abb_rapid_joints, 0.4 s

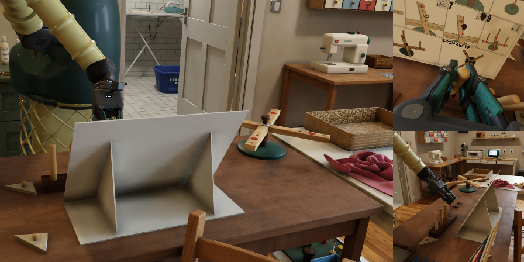R joints 140 35 16 123 40 51 127, 770 -350 131, 72 -29 -63, -37 -93 0, 15. Torso joints 577. Camera 1692 -1020 567, -64 69 -33, 71 70 8
MoveAbsJ [140.2,34.5,15.6,123.4,40.2,50.7,127.4], vmax, fine, tool0;
g_MoveTo 14.6;
Set_torso [577.0];

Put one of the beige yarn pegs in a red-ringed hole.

MoveAbsJ [139.8,27.2,20.7,120.4,48.0,49.6,126.3], vmax, fine, tool0;
g_MoveTo 0.3;
